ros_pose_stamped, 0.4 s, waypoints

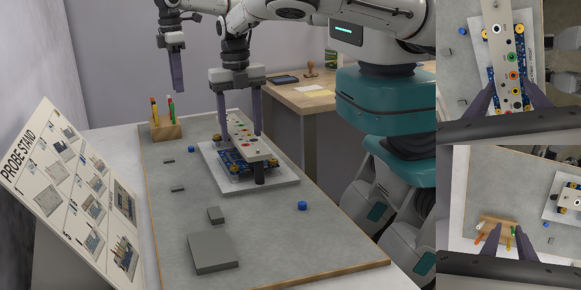R 547 -298 164, 0 0 -100, -17 99 0, 34. L 408 1 97, 0 0 -100, -99 -10 0, 72. Base. Camera 550 1031 461, -7 -93 -35, -99 11 -9
right_pose: {position: {x: 0.5474, y: -0.2982, z: 0.1644}, orientation: {x: -0.086, y: 0.996, z: 0.000, w: 0.001}}
right_gripper: {position: 0.0342}
left_pose: {position: {x: 0.4076, y: 0.0007, z: 0.0974}, orientation: {x: 0.743, y: -0.669, z: -0.001, w: 0.001}}
left_gripper: {position: 0.0718}
base: {forward: 0.0000, left: 0.0000, turn_left: 0.000}

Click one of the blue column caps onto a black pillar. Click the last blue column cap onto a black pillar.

right_pose: {position: {x: 0.5407, y: -0.2271, z: 0.1429}, orientation: {x: -0.087, y: 0.996, z: 0.000, w: 0.001}}
left_pose: {position: {x: 0.3946, y: 0.0418, z: 0.1363}, orientation: {x: 0.647, y: -0.763, z: 0.000, w: 0.000}}
left_gripper: {position: 0.0338}
base: {forward: -0.0001, left: 0.0000, turn_left: 0.000}
